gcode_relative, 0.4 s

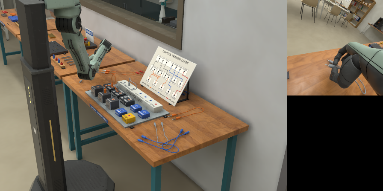R 338 415 66, -12 -7 -99, -65 76 3, 0, tips 23 42 129, 28 66 132, 8 54 75, -13 51 68. Base. Camera -572 -1848 1078, 47 76 -44, 85 -52 1

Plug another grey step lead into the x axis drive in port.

G91 G1 X10.2 Y-17.6 Z25.4 A2.7 B-12.5 C-8.8 S0.0
M100 (thumb) 0.5 3.9 -2.3
M100 (index) 0.5 -4.9 -3.6
